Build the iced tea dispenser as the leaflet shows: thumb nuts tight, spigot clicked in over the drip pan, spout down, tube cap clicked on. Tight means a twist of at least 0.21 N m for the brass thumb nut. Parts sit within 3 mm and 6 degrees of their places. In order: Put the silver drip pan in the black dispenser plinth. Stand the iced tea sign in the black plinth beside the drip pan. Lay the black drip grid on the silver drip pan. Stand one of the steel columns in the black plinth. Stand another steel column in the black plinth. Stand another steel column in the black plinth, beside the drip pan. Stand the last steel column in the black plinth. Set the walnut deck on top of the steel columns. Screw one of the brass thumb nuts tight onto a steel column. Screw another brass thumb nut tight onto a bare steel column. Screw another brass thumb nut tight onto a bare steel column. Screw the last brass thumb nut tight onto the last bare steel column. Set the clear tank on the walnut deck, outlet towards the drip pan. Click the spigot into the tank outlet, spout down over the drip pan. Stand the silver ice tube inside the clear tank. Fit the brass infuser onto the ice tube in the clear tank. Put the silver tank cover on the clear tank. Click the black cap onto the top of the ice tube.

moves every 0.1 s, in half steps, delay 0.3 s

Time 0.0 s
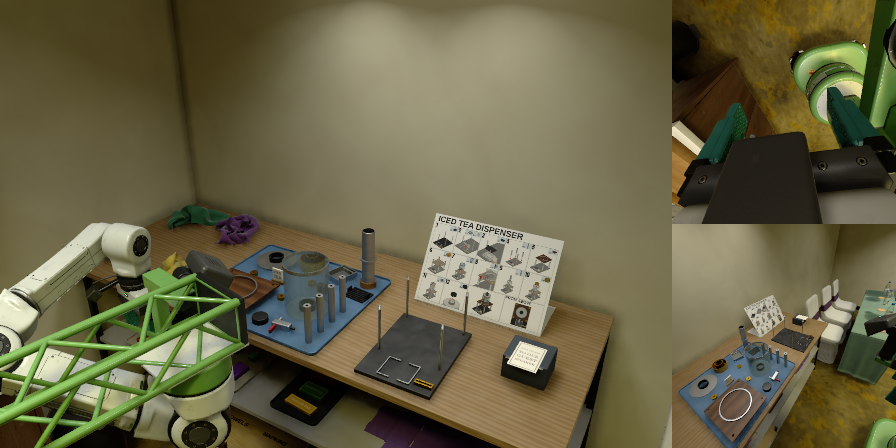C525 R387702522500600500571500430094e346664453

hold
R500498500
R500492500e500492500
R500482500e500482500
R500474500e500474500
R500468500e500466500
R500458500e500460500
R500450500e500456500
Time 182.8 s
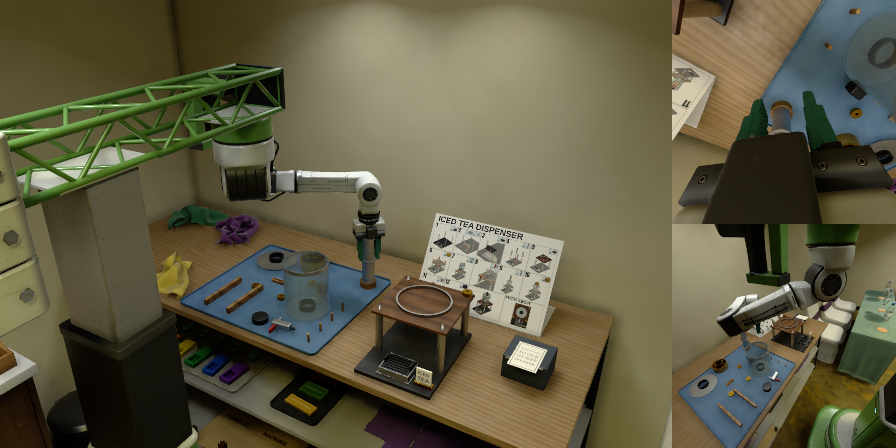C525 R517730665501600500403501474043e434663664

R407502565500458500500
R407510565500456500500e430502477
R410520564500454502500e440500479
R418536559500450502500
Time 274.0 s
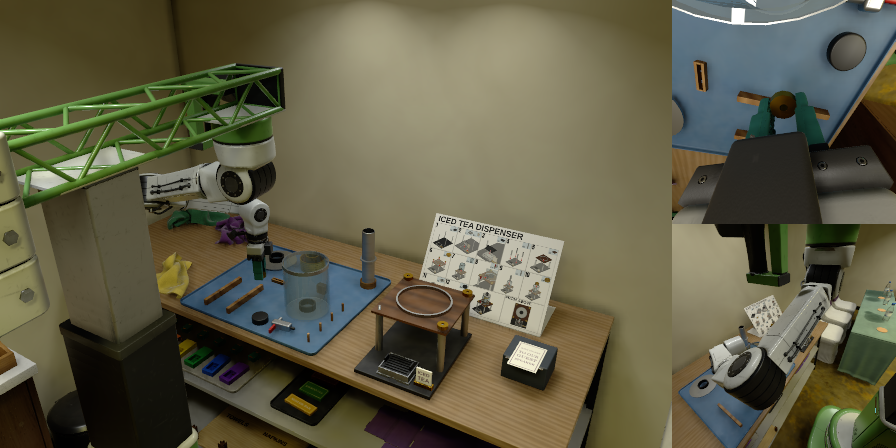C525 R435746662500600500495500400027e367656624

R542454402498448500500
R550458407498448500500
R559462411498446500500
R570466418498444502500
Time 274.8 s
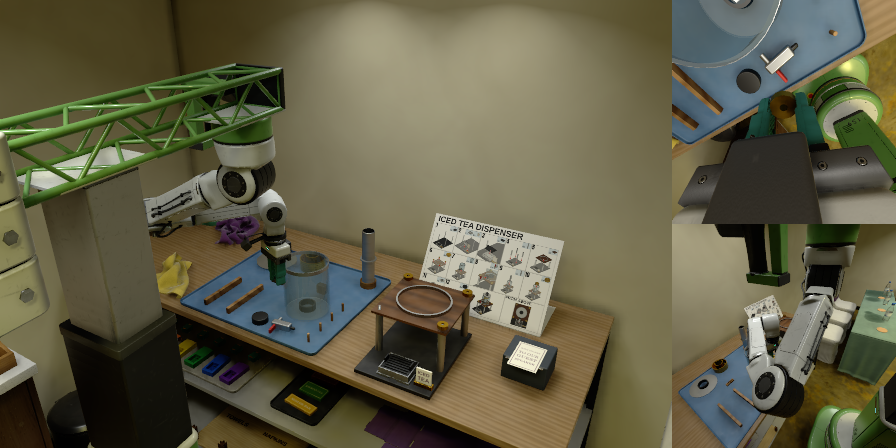C525 R454729626500600500561500421027e371672617

R606494461500448500500e648540578
R607498465500448500500e651528567
R609500467500448500500e650516555
R609500467500448498500e648506544
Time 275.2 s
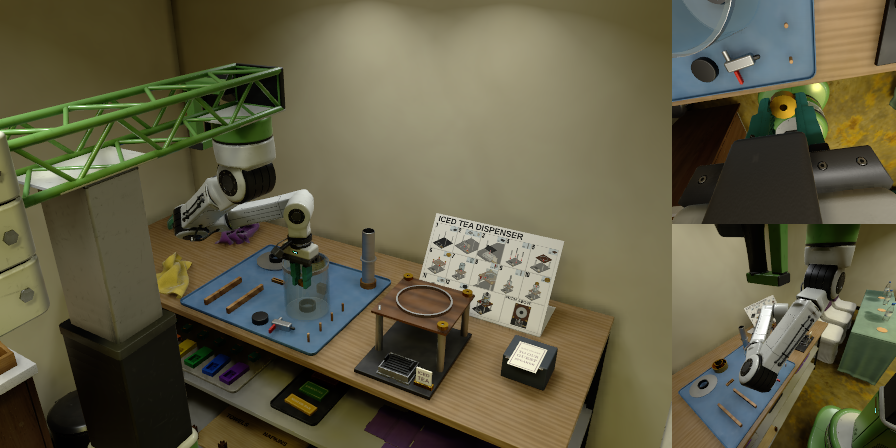C525 R473726614499600500587501450027e395683636

R609500467500448498500e643496534
R607500469500446498500e636484527
R602502470500444498500e625474519
R590506473500448498500e607472513
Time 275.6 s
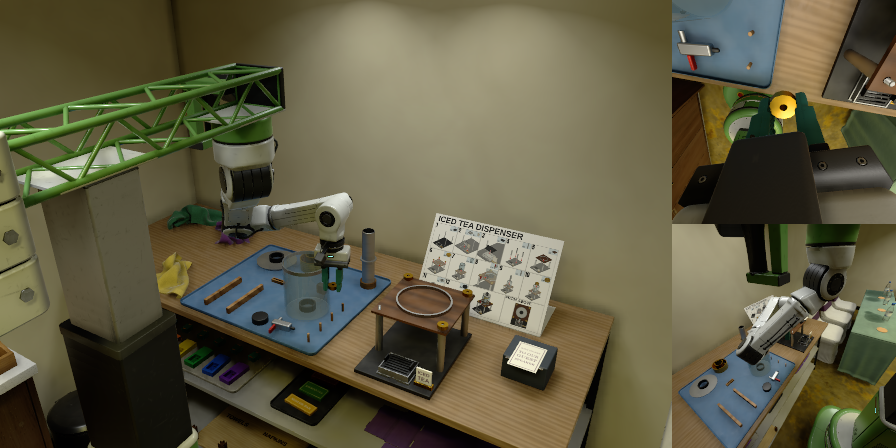C525 R498726606499600500599501490027e434687650

R577506479500458498500e583482500
R554508486498474498500e551496492
R533510492498488498500
R519508496500494498500
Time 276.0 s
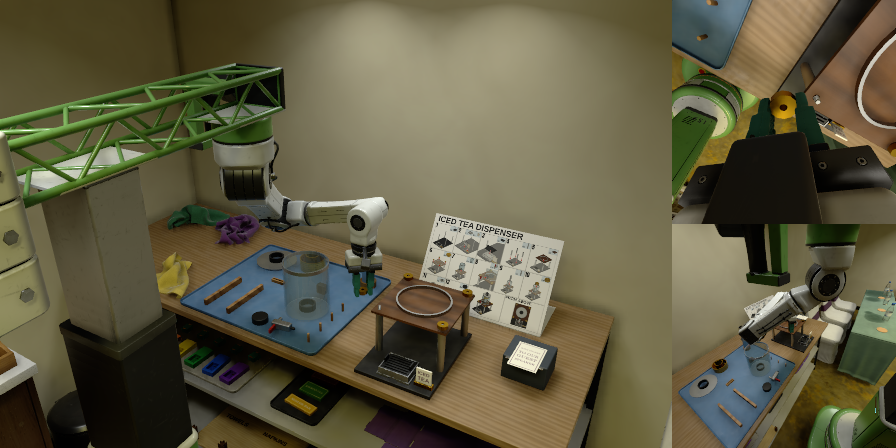C525 R516726601499600500597501523027e454683652

R510504499
R504502498
R502500500500500500500
R500500500
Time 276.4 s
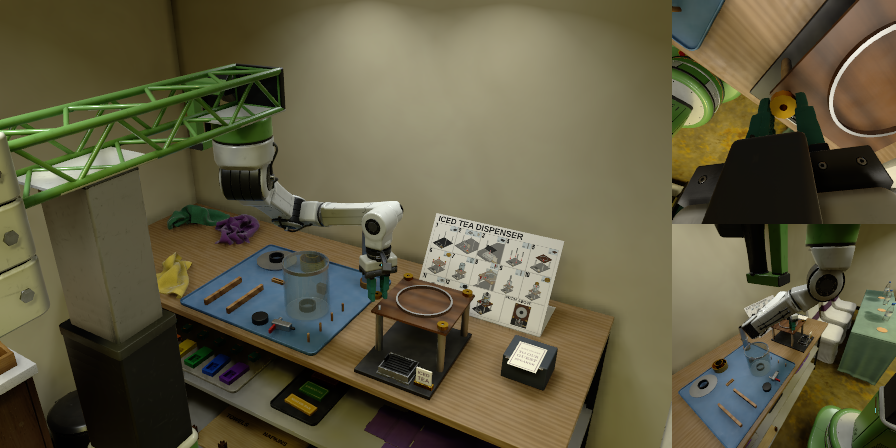C525 R525728599500600499593500536027e461683651

hold
hold
hold
R503508494
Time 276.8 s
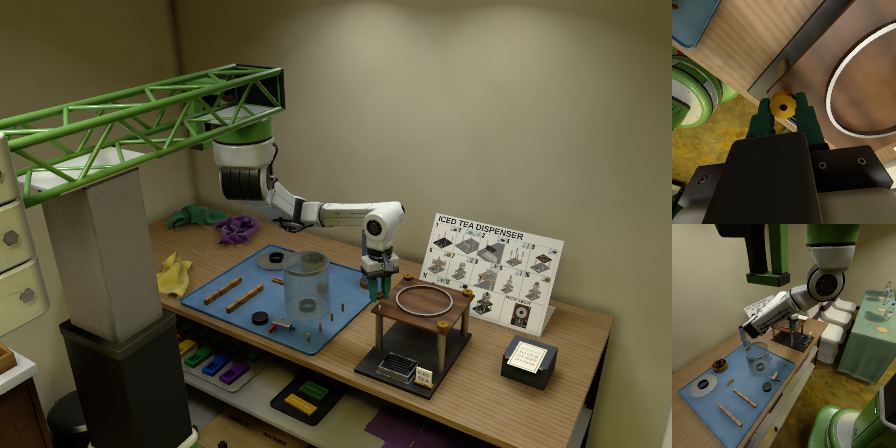C525 R525729599500600500593500536027e462683650

R505514489
R505516489
R503512492
R500510498
R500508500
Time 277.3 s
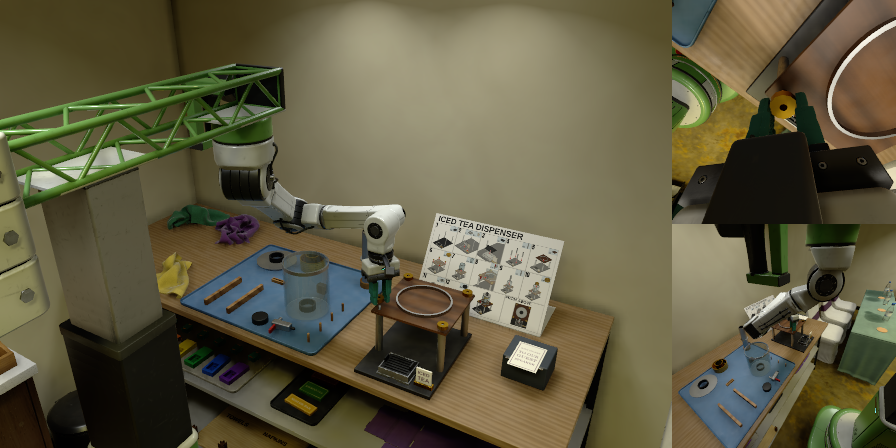C525 R526731597500600500593500536027e462684649

R500510500
R500514500
R500512500
R500508500
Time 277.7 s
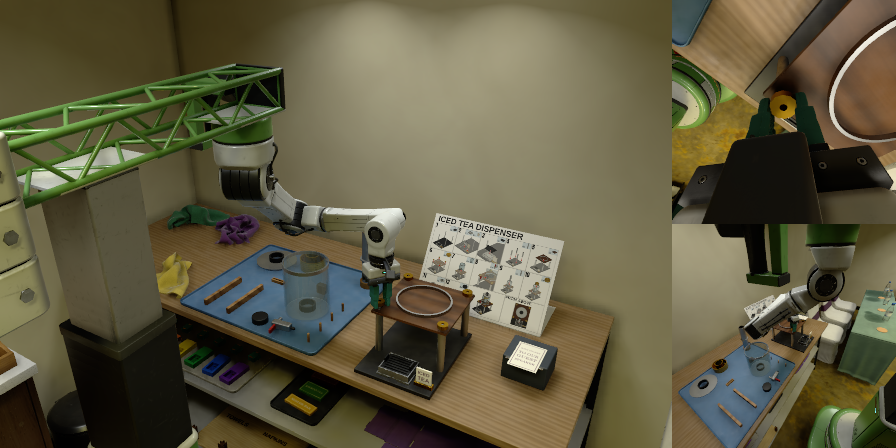C525 R526733597500600500593500536027e462685649

R500504500
hold
hold
R498502500500544500500e512474518
R496504500500588500500
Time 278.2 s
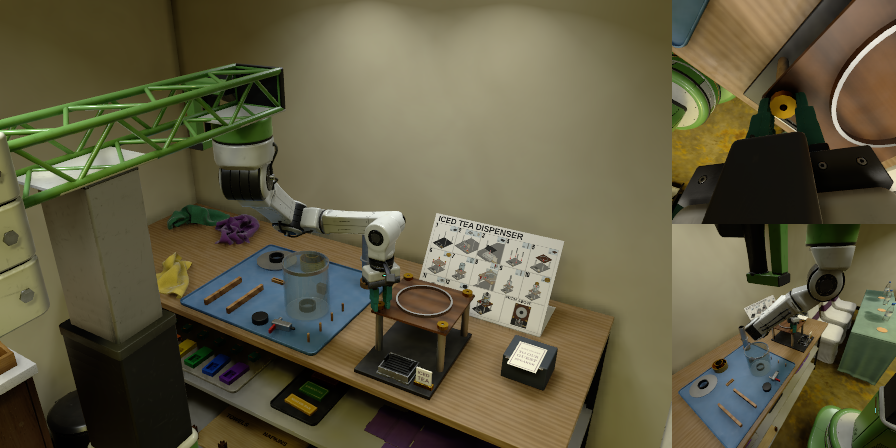C525 R526735597500600500593500536027e462686648

R496504500500610500500e524442535
R496504502500612500500
R496504502500612500500e527440527
R498502502500612500500
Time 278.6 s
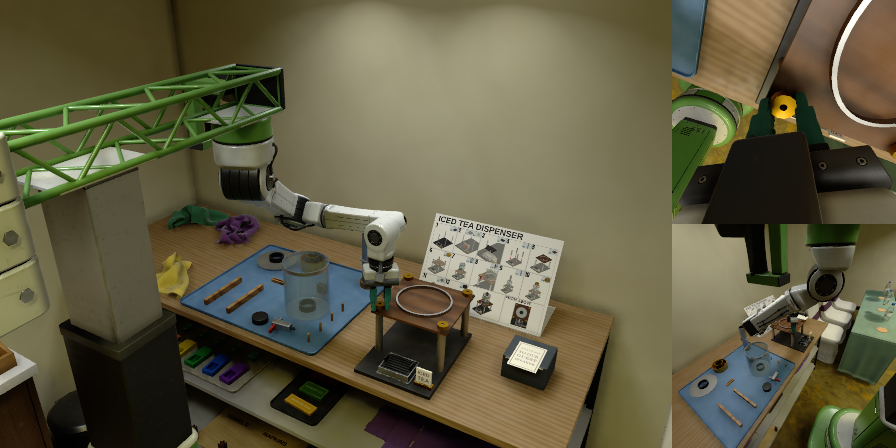C525 R526735597500600500600500498027e464682651

R498502504500612500500
R500502504500614498500e526442519
R500502504500614500500
R502502504500612500500
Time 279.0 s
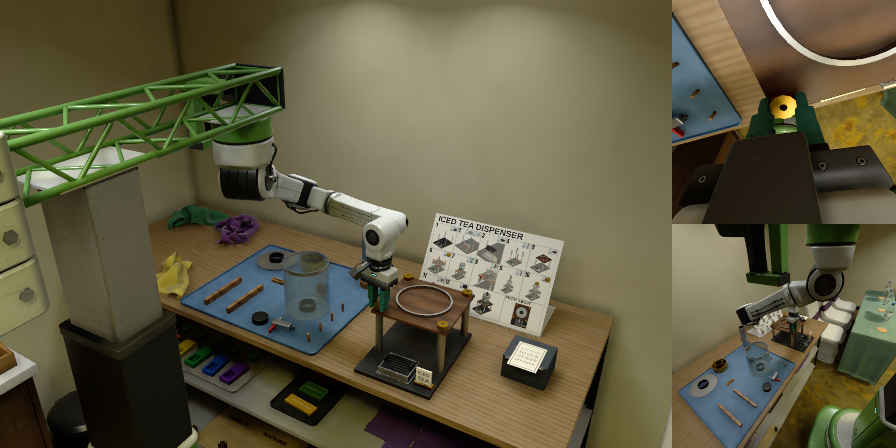C525 R525735597499600500561501421027e470667658

R502504504500612498500e527448507
R504504502500612498500
R504502502500612500500
R504502502500614500500e528452501
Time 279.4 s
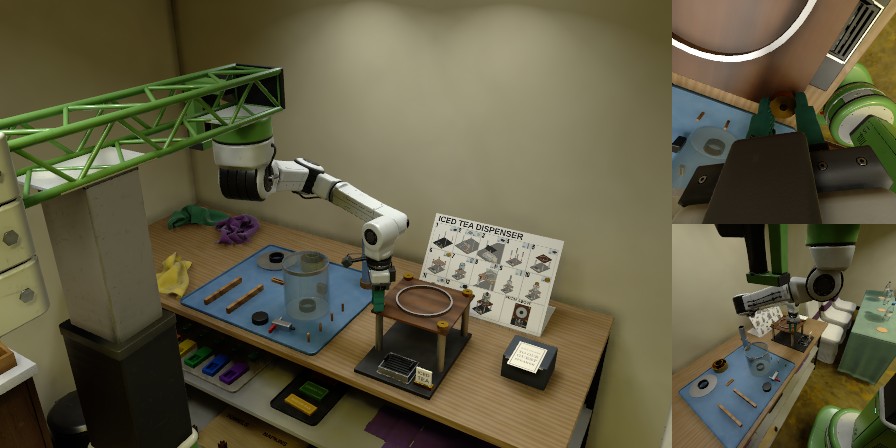C525 R525735598500600501496501400027e474659660

R506502501498614498500
R506502501500612500500e529458495
R506502499500612500500
R506502499498612500500e527458493
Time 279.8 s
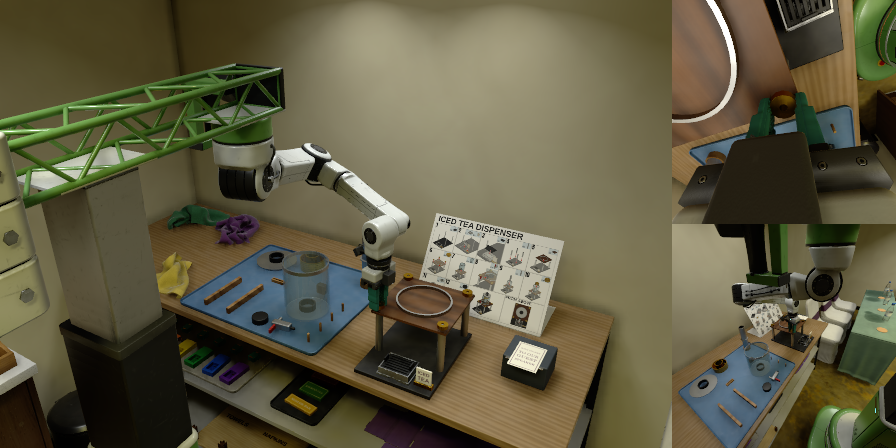C525 R525735599500600501425500434027e479648661

R506502497498612500500
R504502497500614500500
R505502495498614498500e526470487
R505502495498612500500
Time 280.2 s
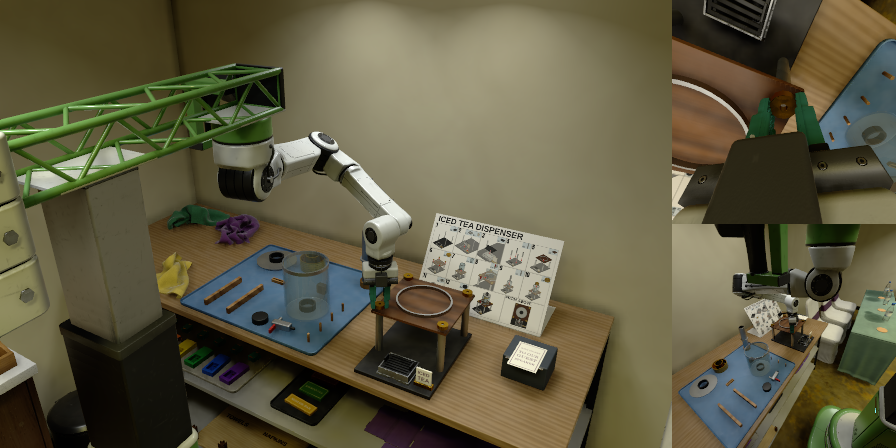C525 R526735600500600500400500507027e485639661

R503502494500612500500e526470487
R503502494498612500500
R501502494498612500500e524472487
R501502494500610500500
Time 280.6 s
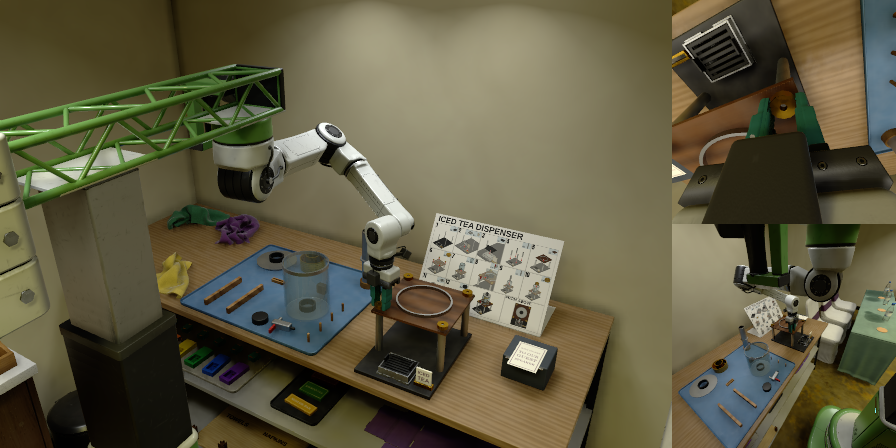C525 R527735599500600500436500576027e490632658

R501502494500598500500
R498502496498580500500e513488490
R498502498498548500500
R500502498500520500500
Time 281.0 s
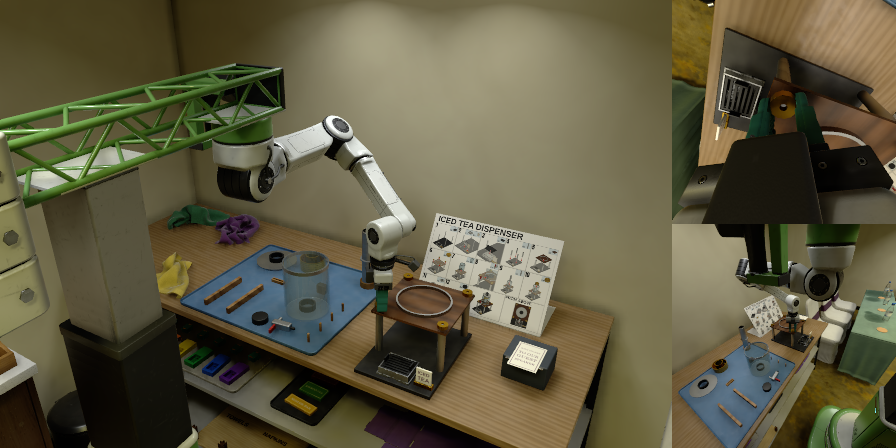C525 R527735598500600500509500600027e495627655

hold
hold
R500502500498498500510
R500502500498498500509
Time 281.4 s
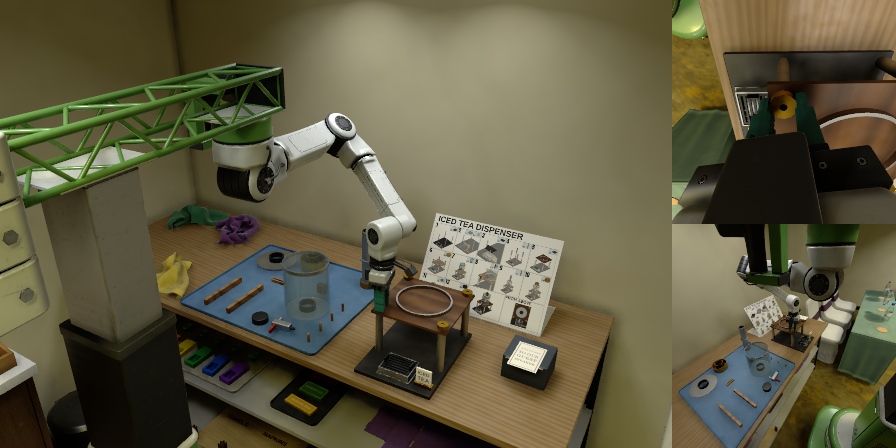C525 R527735598500600500538500593027e497624654

hold
R500502500500500500500
hold
hold
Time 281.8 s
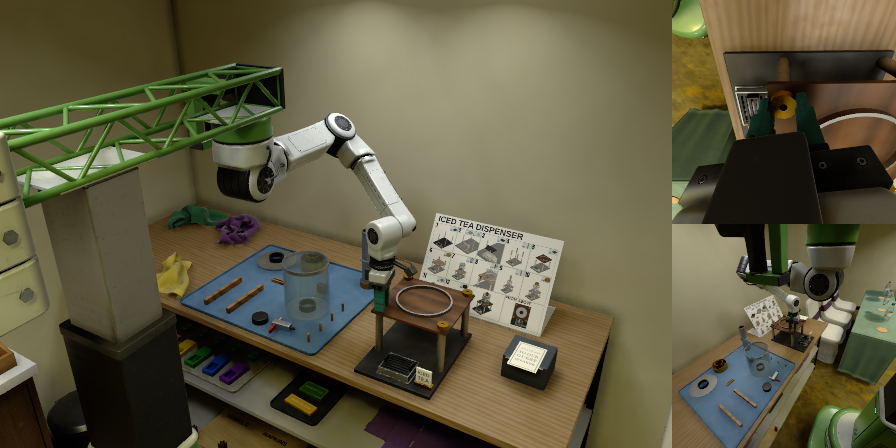C525 R527735598500600499538501593027e497624654

R500500498500492500500
R498500500500456500500
R496498502500418500500e487516510
R494498501500398500500
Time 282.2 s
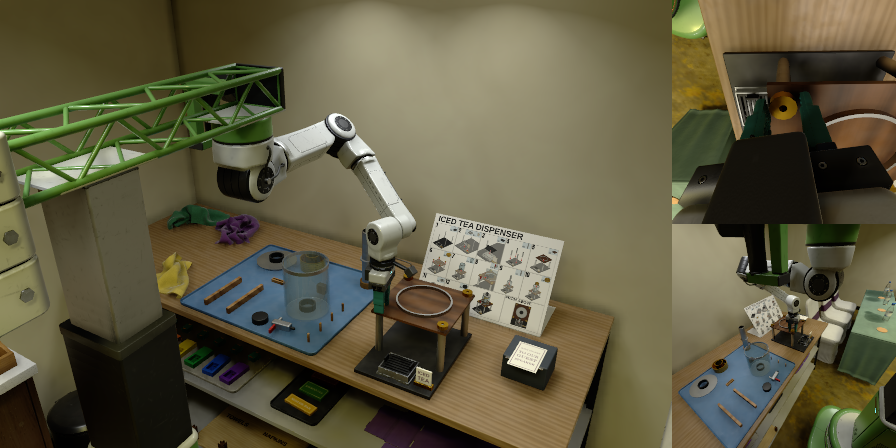C525 R527736598500600500537501593036e497625654

R496498502502394500500
R498500500500394500500e483526510
R500498500500394500500
R498498500500394500500
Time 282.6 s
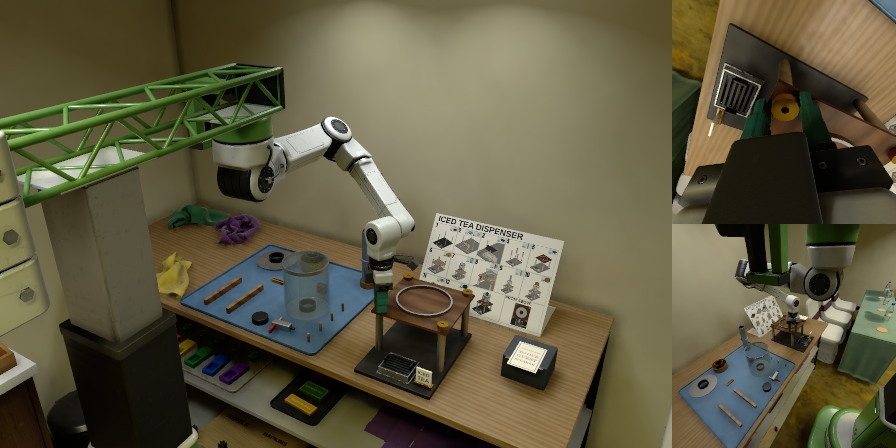C525 R526736598500600499481501598036e494628656

R498498500500394500500e479530509
R498500500500394500500
R500500500502394500500e483530506
R500502500502394500500
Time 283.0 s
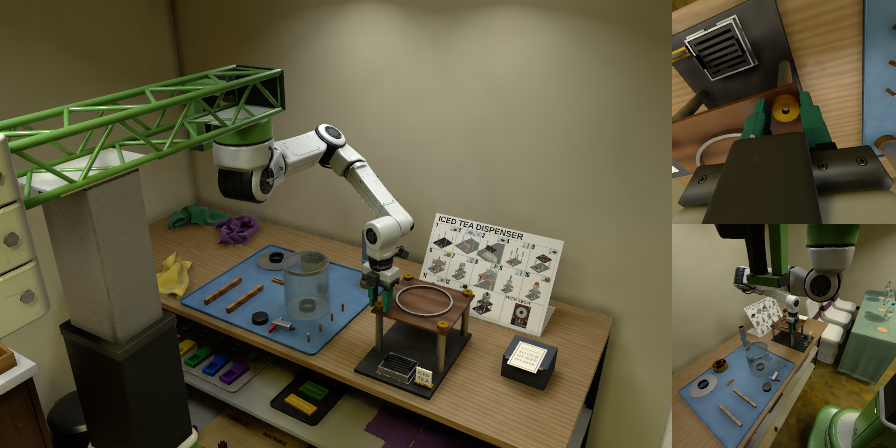C525 R526735598500600500418500558036e490634659

R500500500500394500500e479534506
R500500500500394500500
R500498500500394500500
R498500500500394500500e475538503
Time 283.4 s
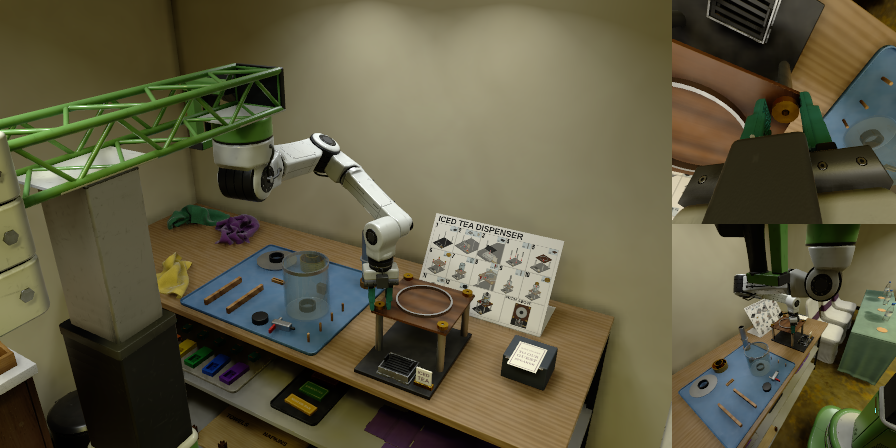C525 R526736598500600500401500485036e486640660

R500500500500394500500
R500500498500394500500
R500500500500394500500e476542497
R498500500500394500500
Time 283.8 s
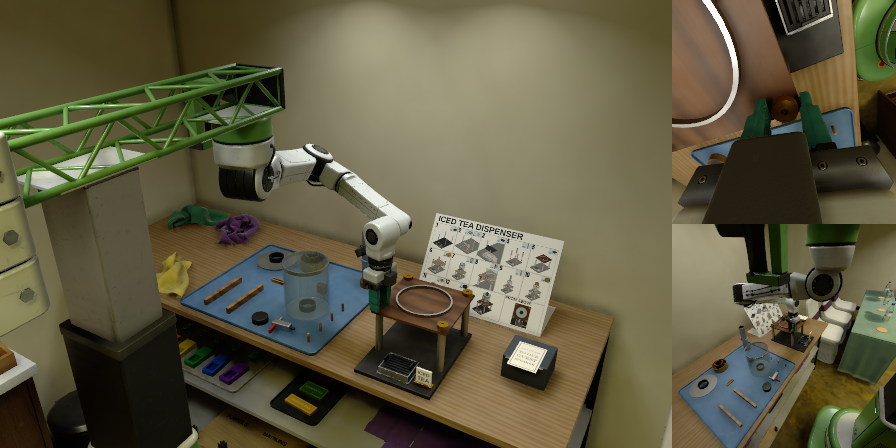C525 R526735598500600500439500421036e480648661

R500500500500394500500
R500500498500394500500e475548491
R500500500500394500500
R498500500500394502500e475546487
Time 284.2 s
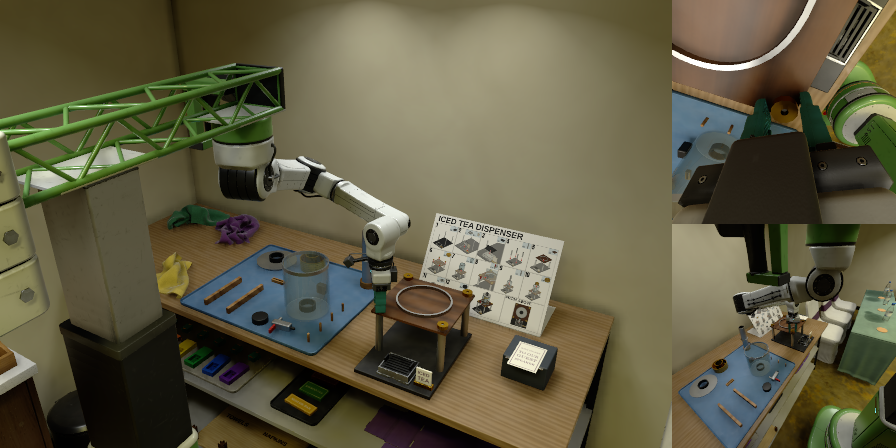C525 R526736598500600500511500401036e475657660

R500500500500394500500
R500500498500394500500
R500500498500396500500e476550479
R500500500500408500500
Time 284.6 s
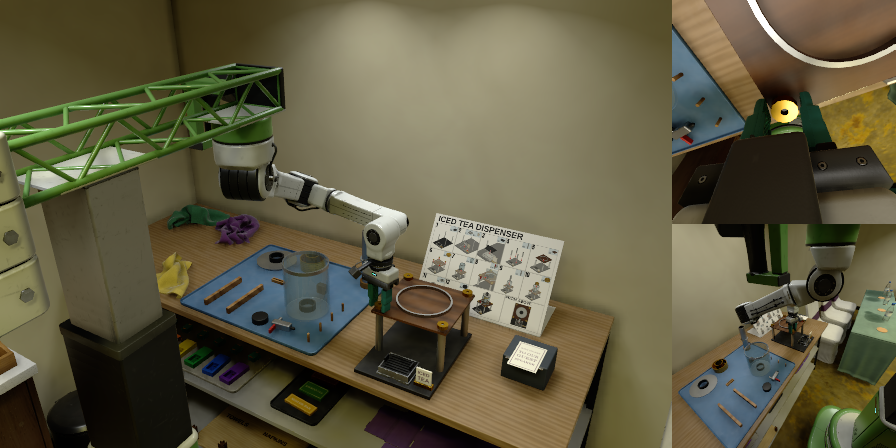C525 R526735598500600500577500436036e469668658

R500498500500424500464
R500498500500454500500
hold
hold
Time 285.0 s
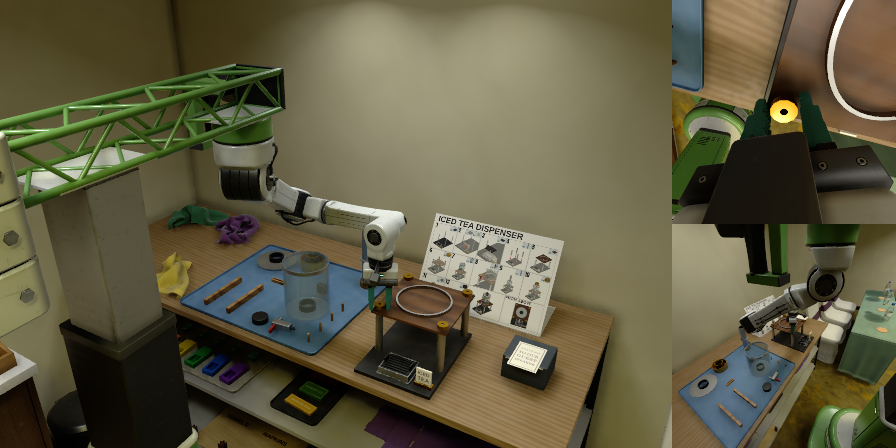C525 R526736598500600499600500500036e464678654

hold
hold
hold
hold
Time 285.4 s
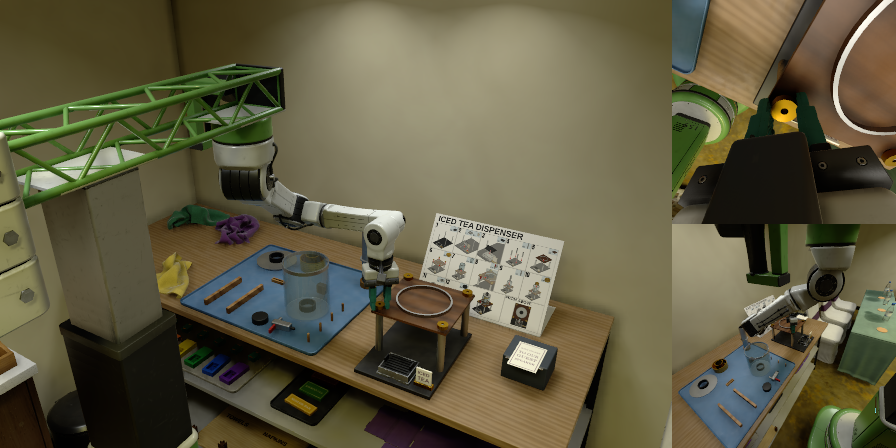C525 R526735598500600499599500514029e463681652

R500500500500542500500e514474514
R500500500500586500500
R500502500500606500500e529444526
R500500500500606498500
R500500500500606498500e530444520
R500500500500608498500
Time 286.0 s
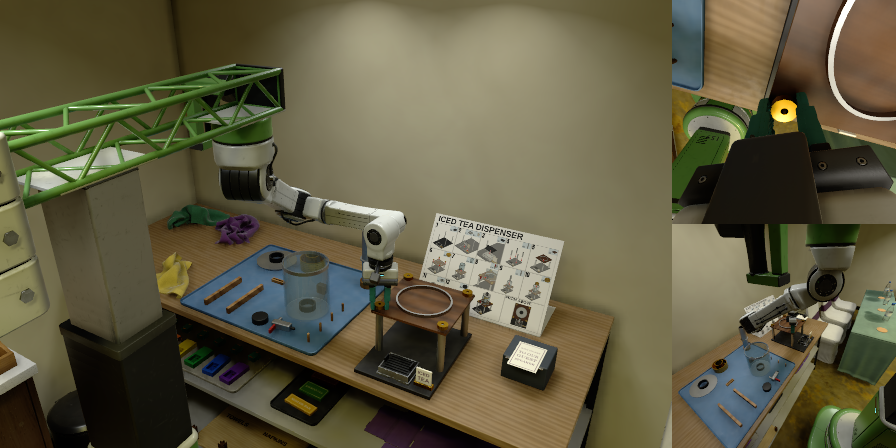C525 R526735598500600499599500485029e465677654

R500500498500608500500
R502500498500608500500e529450510
R502500498500606500500
R500500500500606498500e530450506
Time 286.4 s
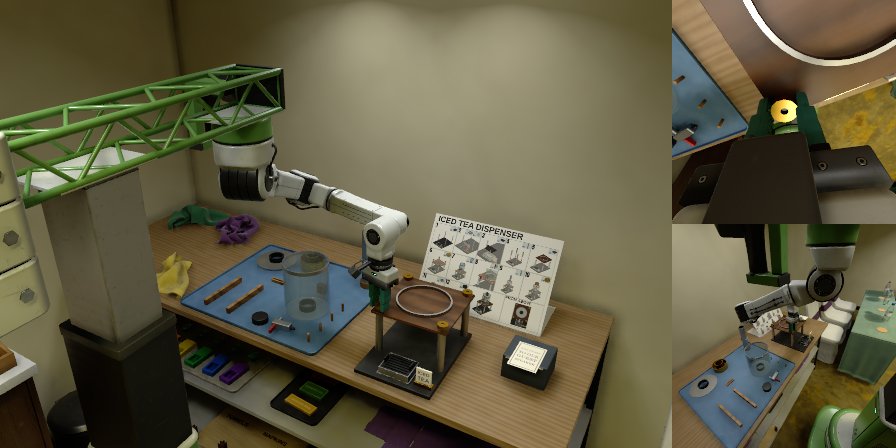C525 R526735598500600500561500420029e471665659

R500500500500606498500
R500500498500608500500
R502500498500608500500e526456501
R502500498500608500500
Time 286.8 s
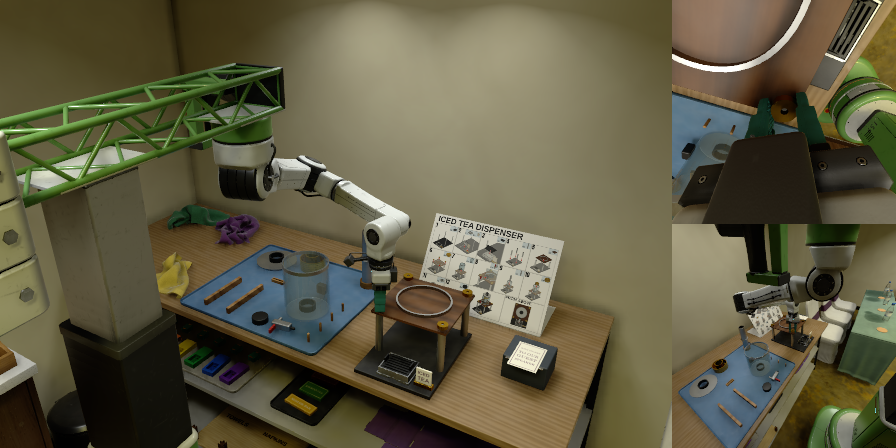C525 R526735598500600500488500401029e476655661

R502500498500606500500e524458499
R500500498500606500500
R500500498500608500500e525460495
R500500498498608500500
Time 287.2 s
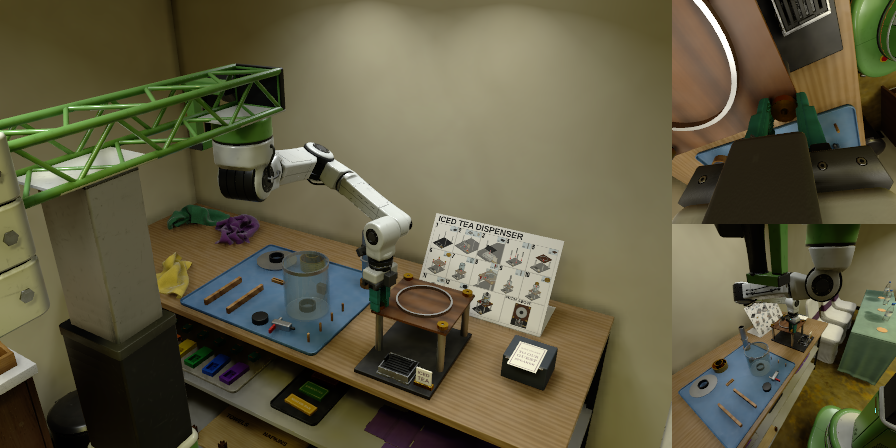C525 R526736598500600500422500437029e482646661

R500500498498608500500e521466492
R500500498500606500500
R500500498500606498500e524466489
R500500498500608500500
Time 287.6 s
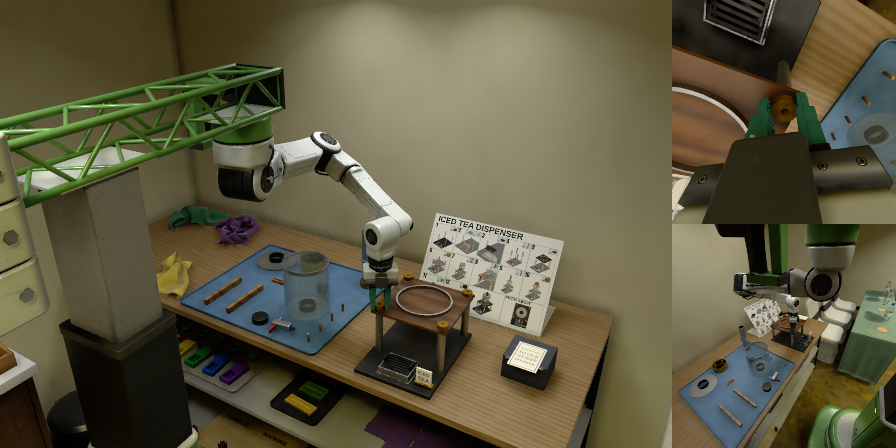C525 R526736598500600500400500509029e487639660

R500500498500608500500
R500500498498608500500e519470490
R500500498498608500500
R500500498500604500500
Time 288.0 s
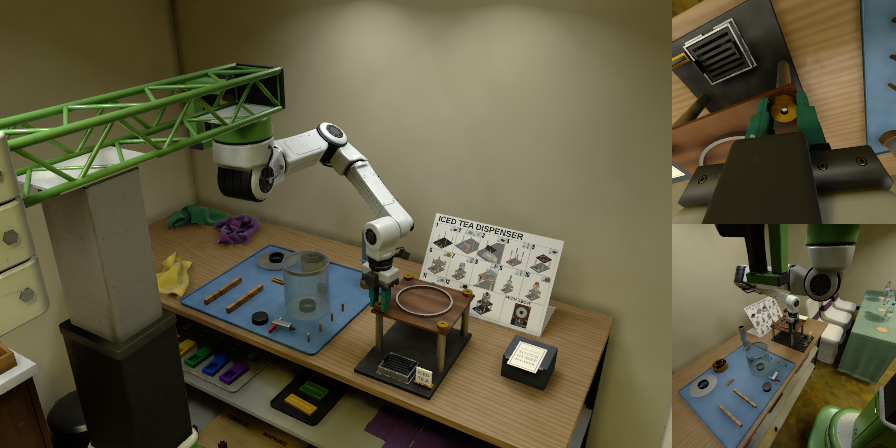C525 R526736598500600500435500576029e491632658

R500500498500594500500e513480492
R500500498500578500500
R500500498500546500500
hold
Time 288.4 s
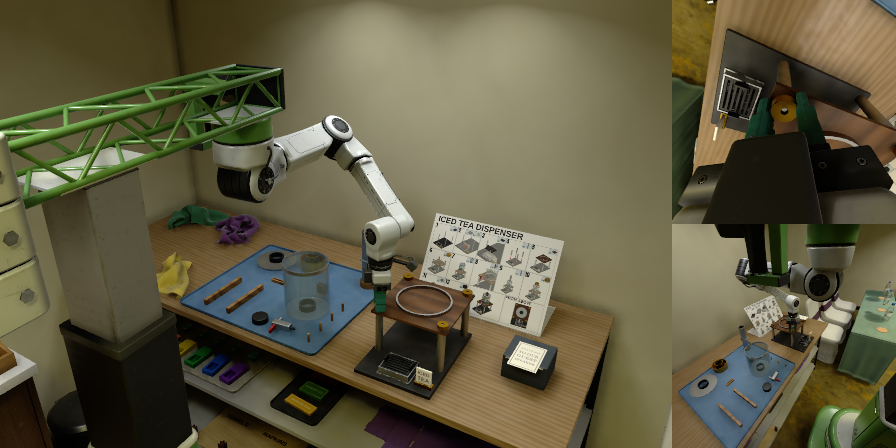C525 R526736598500600500506500600029e495626655

hold
R500500498500500500500
hold
hold
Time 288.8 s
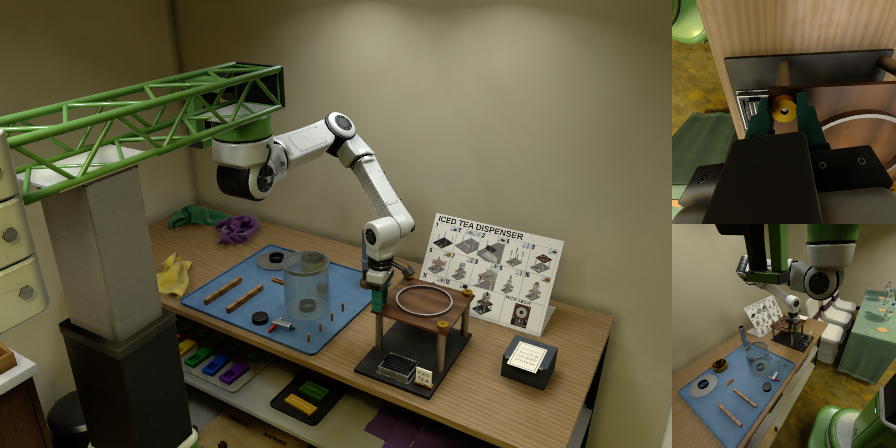C525 R526736598500600500541500591029e497624654

R500500498500498500510
R500500498500498500507
hold
R500500500
R500500502500476500500
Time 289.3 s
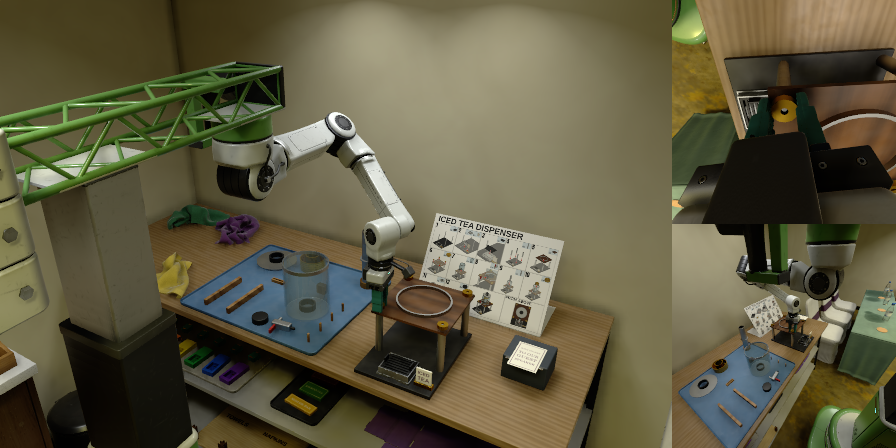C525 R526736598500600500542500591029e497624654

R500500502500436500500
R500500500500406500500e484520512
R500498500500396500500
R500498500500394500500
